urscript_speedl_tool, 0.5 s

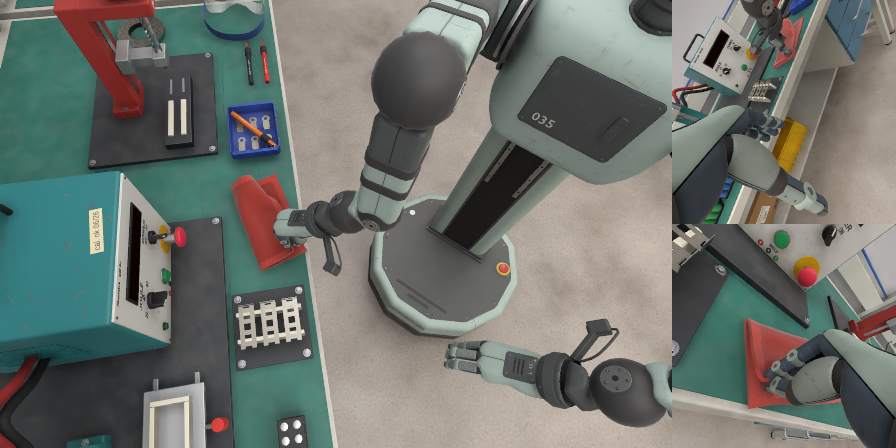R -68 741 293, -6 100 1, -97 -6 25, 0, tips 12 32 105, 20 40 105, 6 40 106, -8 36 47. L 249 640 57, -1 100 1, 94 1 -35, 81, tips 13 10 103, 18 -89 104, 3 -89 105, -11 -90 102. Camera 760, 3 91 41, 100 -3 0

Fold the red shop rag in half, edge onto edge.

speedl(in_tool([0.017, 0.044, 0.004, 0.00, -0.02, 0.31]), a=5) # right
rq_move(253) # right
set_thumb([0.000, 0.000, 0.000]) # right
set_index([0.000, 0.000, 0.000]) # right
set_middle([0.000, 0.000, 0.000]) # right
set_ring([0.000, 0.000, 0.000]) # right
speedl(in_tool([0.000, 0.000, 0.000, 0.00, 0.00, 0.00]), a=5) # left
rq_move(0) # left
set_thumb([0.000, 0.000, 0.000]) # left
set_index([0.000, 0.000, 0.000]) # left
set_middle([0.000, 0.000, 0.000]) # left
set_ring([0.000, 0.000, 0.000]) # left
